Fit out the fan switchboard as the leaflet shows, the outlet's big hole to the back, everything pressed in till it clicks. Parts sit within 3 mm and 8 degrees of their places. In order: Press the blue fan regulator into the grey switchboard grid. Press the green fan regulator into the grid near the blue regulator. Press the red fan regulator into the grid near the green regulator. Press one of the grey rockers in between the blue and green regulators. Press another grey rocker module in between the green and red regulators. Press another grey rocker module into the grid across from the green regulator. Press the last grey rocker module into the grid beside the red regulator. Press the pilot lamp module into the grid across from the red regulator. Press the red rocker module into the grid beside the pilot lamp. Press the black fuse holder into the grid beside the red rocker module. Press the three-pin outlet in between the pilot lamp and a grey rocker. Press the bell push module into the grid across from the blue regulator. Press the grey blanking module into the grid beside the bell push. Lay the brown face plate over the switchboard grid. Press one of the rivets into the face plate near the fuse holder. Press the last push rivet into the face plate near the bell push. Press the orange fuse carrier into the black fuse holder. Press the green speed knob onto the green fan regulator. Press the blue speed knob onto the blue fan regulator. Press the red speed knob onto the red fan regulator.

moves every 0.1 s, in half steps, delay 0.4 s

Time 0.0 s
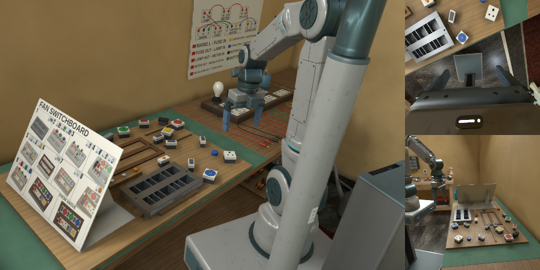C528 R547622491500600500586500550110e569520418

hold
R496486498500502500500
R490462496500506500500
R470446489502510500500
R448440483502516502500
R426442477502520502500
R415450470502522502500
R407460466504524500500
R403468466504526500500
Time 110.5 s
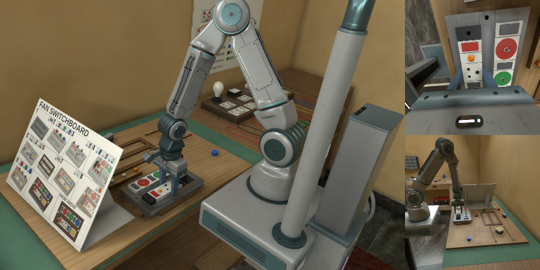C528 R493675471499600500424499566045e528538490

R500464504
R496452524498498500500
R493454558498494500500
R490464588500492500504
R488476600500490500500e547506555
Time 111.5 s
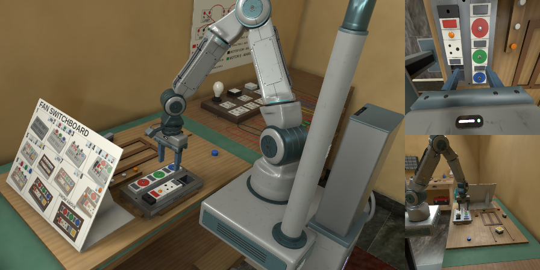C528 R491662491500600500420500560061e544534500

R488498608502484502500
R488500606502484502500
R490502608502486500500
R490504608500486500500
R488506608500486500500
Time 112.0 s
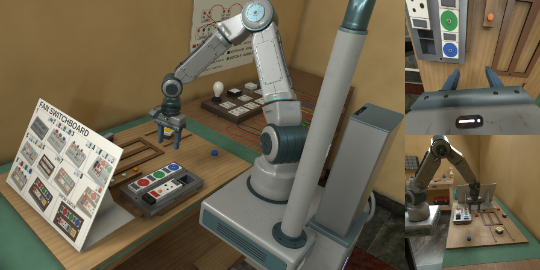C528 R488660520500600500413500549061e552541515

R488508608502488500500
R488512606502488500500
R490516598502490500500
R492518586500492502500
R493522568500494502500
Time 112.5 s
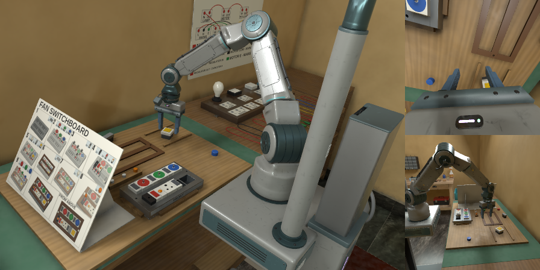C528 R485661549500600499407500537061e555552529

R493526548502496500500
R495522528e494528516
hold
hold
hold
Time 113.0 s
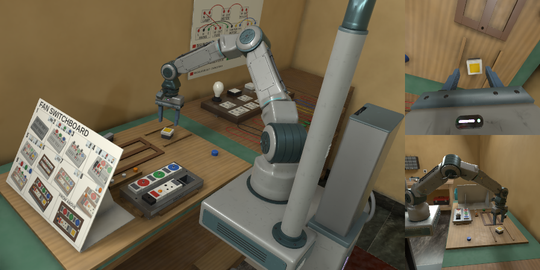C528 R483666572500600499404500529061e554566539

hold
R500518500
R502534498
R500538498
R500532498
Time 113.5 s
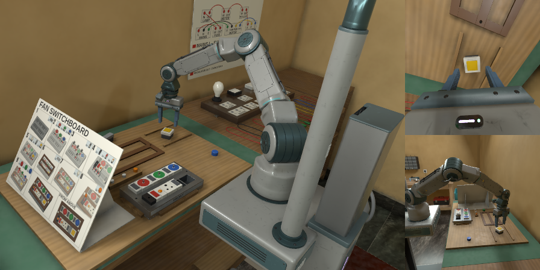C528 R482668574500600500404500529061e553569541

R500524500
R500518500
R500512500
R500506498
R500502498
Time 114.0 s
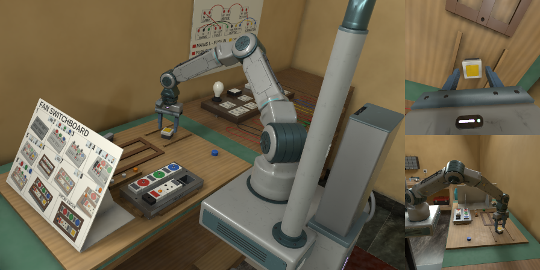C528 R482675574500600500404500529061e552573543

hold
R500500500500502500460
R500500500500502500460
R500500500500500500460
R500500500500500500490
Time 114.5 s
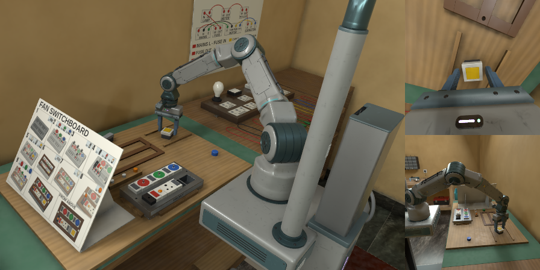C528 R482678574500600500404500529061e551574543

R500496500500500500490
R500474502500500500490
R500450498
R506434476500502500500
R515432450500506500500
R523442424500510500500
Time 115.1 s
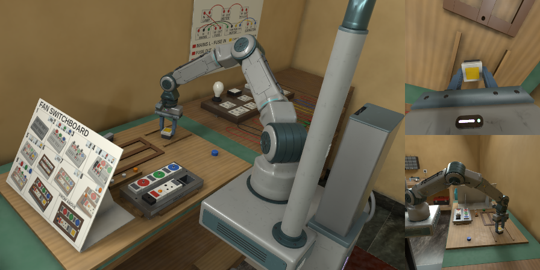C528 R482678574500600500404500529044e551574543

R530460407498514500500e529432457
R532474397498514500500e525438454
R532480395498516500500
R532486395498516500500
R530490395498516498500
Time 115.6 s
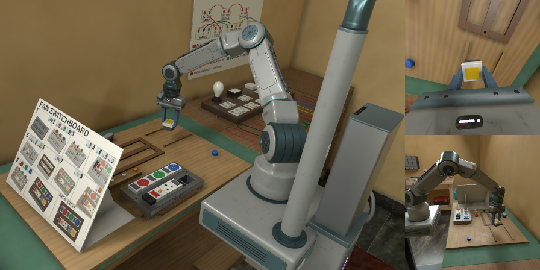C528 R485663564500600501406499533044e556560536

R532494395498518498500
R532496395500518500500
R532498393500516500500
R532502395498516500500
R530506397498514500500
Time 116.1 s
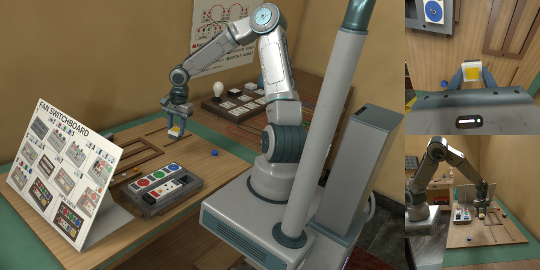C528 R494658536500600500412500547044e560543521

R530510399498512498500
R528514406498510498500
R523520422500508500500
R519524444500506500500e476500486
R513526462498504500500e476506500
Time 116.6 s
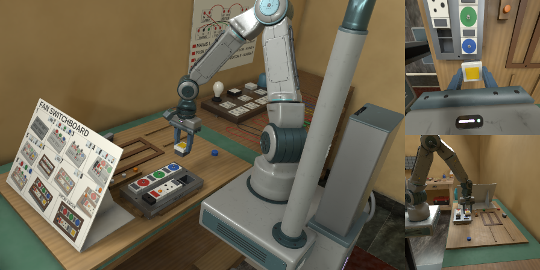C528 R503658508499600500420499560044e559532504

R504516482e484506502
R500506494e494502500
hold
R500500500
R500500500
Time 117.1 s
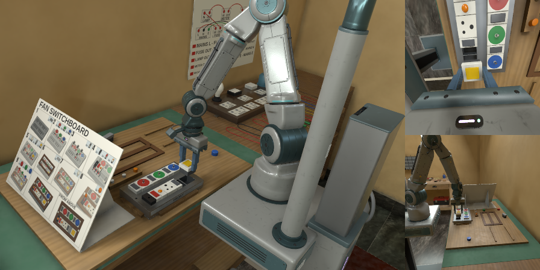C528 R508664489500600500424500565044e553530496

R500510500
R500520500
R500520500
R500516500
R502516498
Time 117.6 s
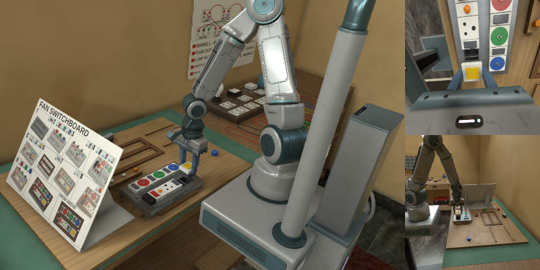C528 R508665489500600500424500565044e552530496

R500514500
R500514500
R500514500
R500514500
R500514500
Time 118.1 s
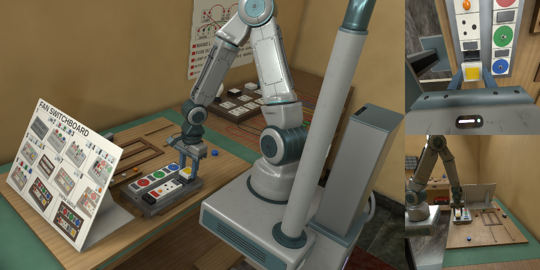C528 R509670488500600499424500565044e546532498

R500516500
R500516500
R500514500
R500516500
R500518500
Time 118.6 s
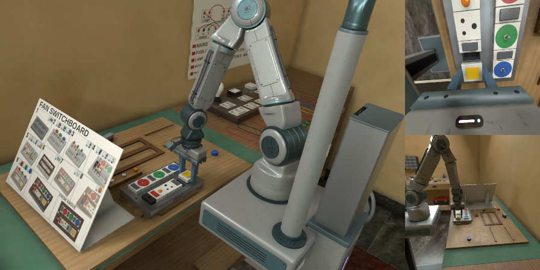C528 R508674488500600499424500565044e542534498

R500516500500502498500
R500506500
R500498500
R500496500
hold
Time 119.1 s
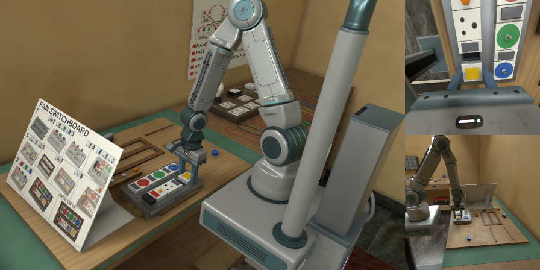C528 R508675488499600500424499565044e539535498

hold
R500496500500500500513
hold
hold
hold
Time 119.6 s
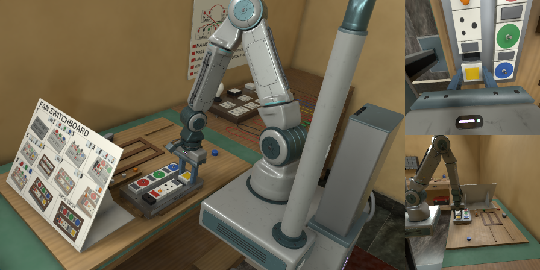C528 R508675488500600500424500565044e540535497

R500496500
R498476502500502500500
R492456508500506500500
R467452527500514500500
R439458547498522500504
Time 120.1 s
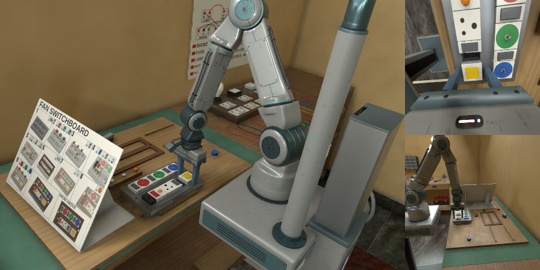C528 R508675488500600500424500565057e540535497

R421470559498528500500e499518538
R415480564500534500500e481526540
R413488566500538500500
R411490566500542500500
R413492566502544500500
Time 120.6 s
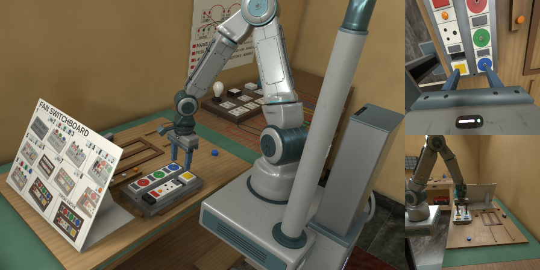C528 R499664495500600500433500574061e549532499

R413496564502544500500
R413498566500546500500
R413500566500546500500
R413502566502546500500
R411502566502546500500e446558521
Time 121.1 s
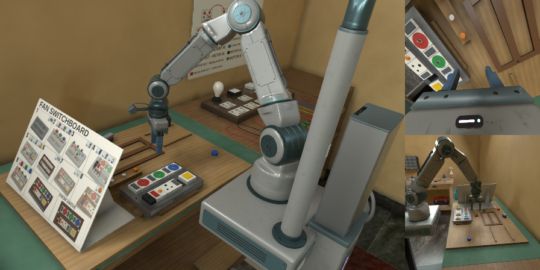C528 R475661513500600500466500594061e540540508

R411504566500544500500
R413508568500542500500
R413512564502538502500
R415514562502534502500
R423516559502528500500
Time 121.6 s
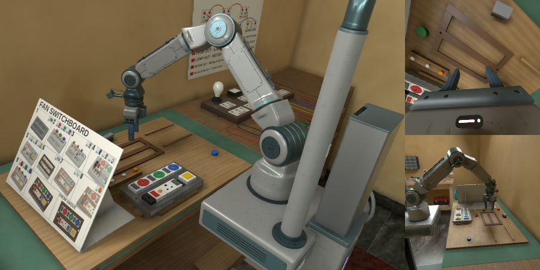C528 R454660529500600500505500600061e526554514

R433520551502522500500
R451524535502514502500
R468524523502508502500
R484516514
hold
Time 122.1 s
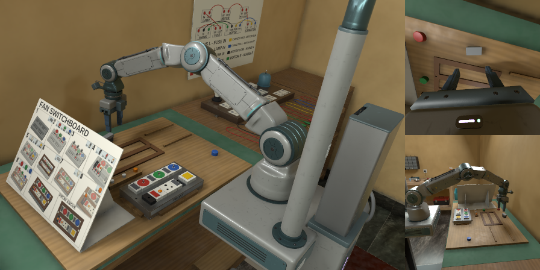C528 R431663546500600499538501593061e509577517

hold
hold
R500516498
R500534496500498500500
R500538496
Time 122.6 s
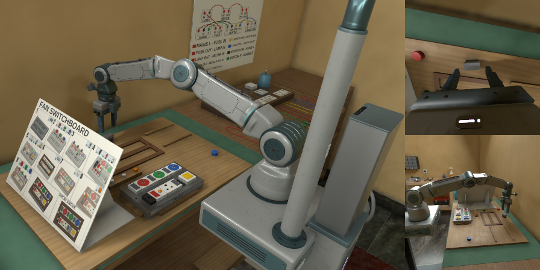C528 R423668551500600500545500589061e502592516

R500532498
R502524500
R500518500
R500512500
R500506500500500500460
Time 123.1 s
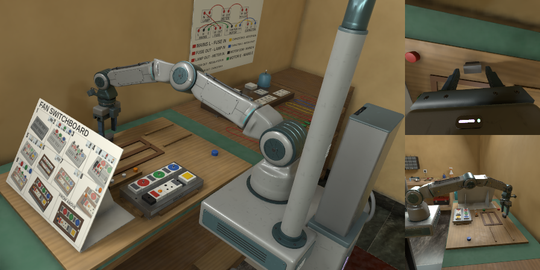C528 R423674551500600500544500590061e501594516

R502502500500500500460
R500500500500500500460
R500500500500500500490
R500496500500500500490
R500474500500500500490
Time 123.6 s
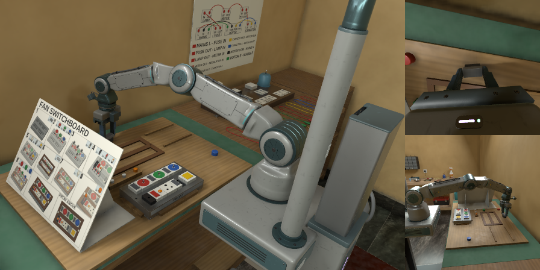C528 R423678551500600500544500590044e501596516

R504450498500498500500
R522434480500490500500
R545432463498482500500
R565444445498474500500e564384503
R577462431498466500500e570392501
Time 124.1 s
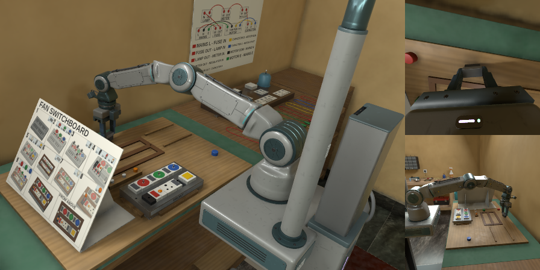C528 R423674551500600500544500590044e501595516

R583476426500462500500
R585480426500458500500
R585486426498456498500
R585490426498454498500
R583492426498452500500
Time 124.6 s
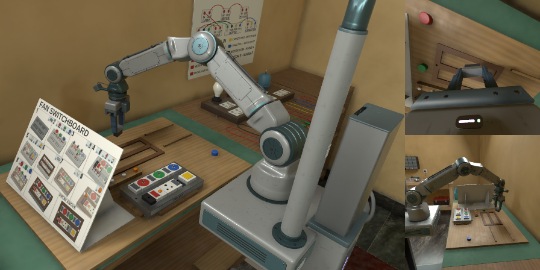C528 R438661538499600500522500598044e514569516

R585492424500452500500
R585496426500452498500
R585500426498452498500e550460479
R583502426498454500500e548464479
R585504426500458500500
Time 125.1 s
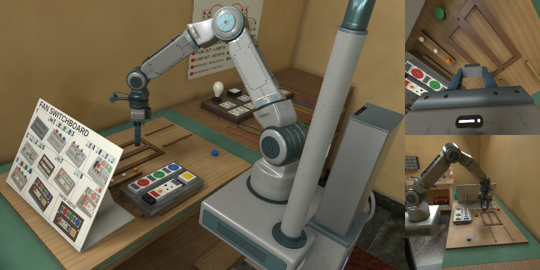C528 R459658520499600500484500599044e530548511

R583506426500460500500
R581510427498464500500
R575514435498470498500
R565518443500478498500
R547522457500486500500
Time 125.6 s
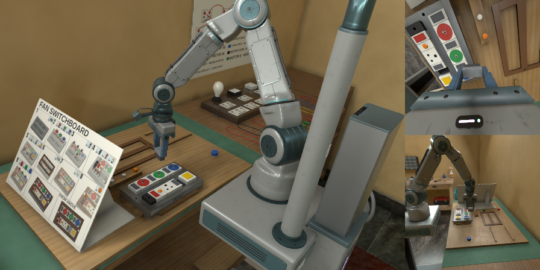C528 R485659498499600501441499581044e543536503

R531524473498492500500
R516516488498496500500
R504506496
hold
R500500500
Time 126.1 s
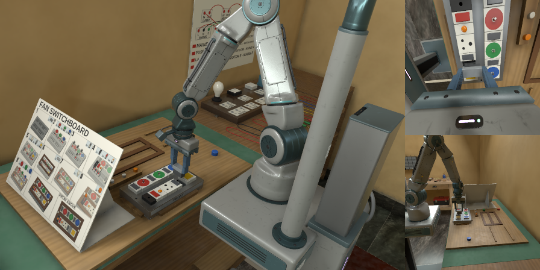C528 R502663483500600500425499566044e548530494

R500502500
R500510500
R500518500
R500520500
R500516500
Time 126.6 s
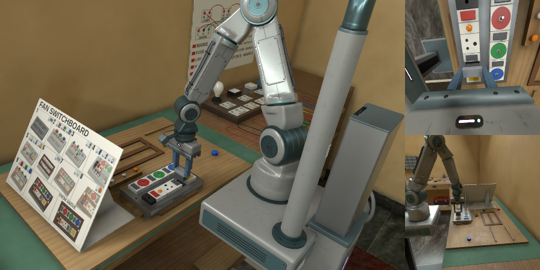C528 R503665482500600500424500565044e547531494

R500514500
R500514500
R500514500
R500514500
R502516500
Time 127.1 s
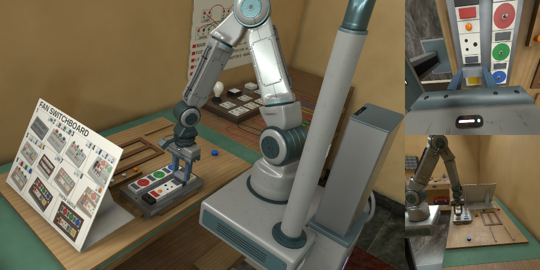C528 R503669482500600500424500565044e543533495

R502516502
R502518502
R502518502
R502520502e478512504
R502520502e478514506
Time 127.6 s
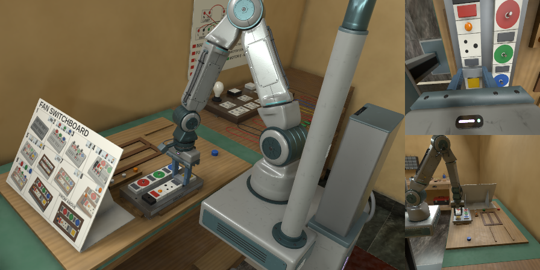C528 R503673482499600499424500565044e538534495

R502516502e482512502
R502514502e486510500
R502506502e498504502
R502498502
R502496502
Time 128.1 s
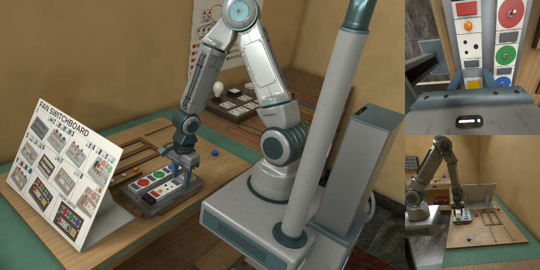C528 R503675482499600500424499565044e535536495

hold
hold
R502496502500500498513
hold
hold
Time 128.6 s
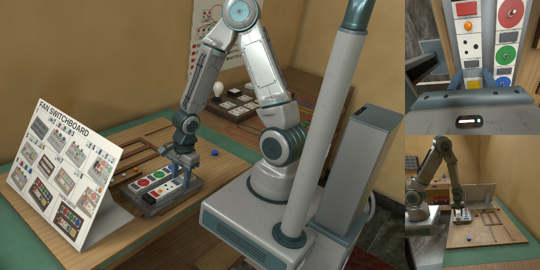C528 R503675482499600499424500565044e536536496

hold
R498496500
R498474502
R492452510
R469448533
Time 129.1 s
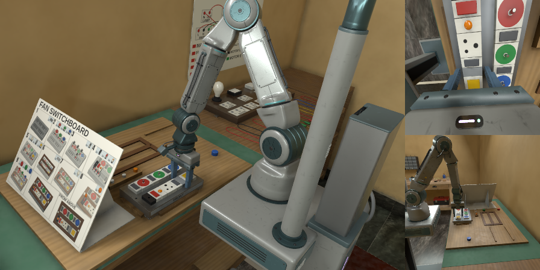C528 R503675482500600499424500565057e536536496

R445456557500500500483
R427470573
R423480579
R422490581
R420496583
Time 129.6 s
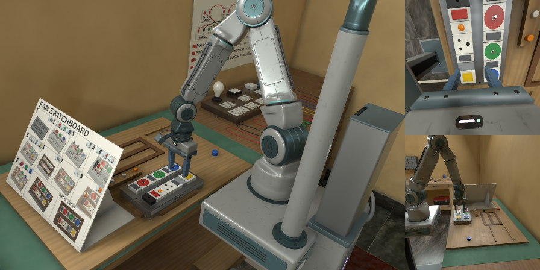C528 R498665487500600500424500565057e544533498

R420500583
R420502581
R420508581
R423512579e461560541
R431518571e463560535
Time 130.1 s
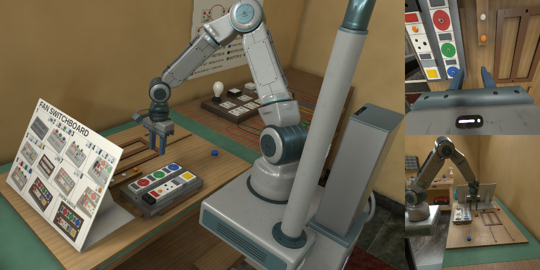C528 R477661508500600499424501565040e542541511

R441522561502500502500e463556527
R457528543e470546519
R471530527e476536512
R486520514e486520506
Re496506502
